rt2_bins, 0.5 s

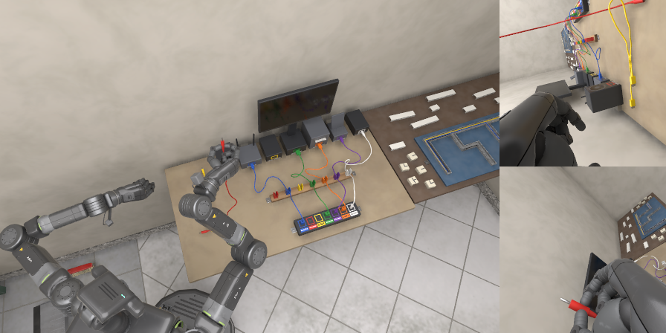R 589 -127 598, 87 49 -8, 48 -87 -7, 0, tips 18 35 106, 19 55 108, 7 45 63, -10 43 56, -22 42 50. L 512 235 233, 83 17 -53, -19 98 0, 30, tips 15 -16 124, 15 -77 125, 6 -44 74, -10 -40 66, -21 -39 59. Base. Camera 102 -415 1461, 44 19 -88, 32 -95 -4

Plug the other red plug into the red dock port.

0 95 155 143 117 122 133 255 128 128 128 128 127 128 128 128 128 128 128 128 128 128 128 117 71 129 128 129 140 177 128 128 128 128 128 128 128 128 128 128 128 128 128 128 128 128 128 128
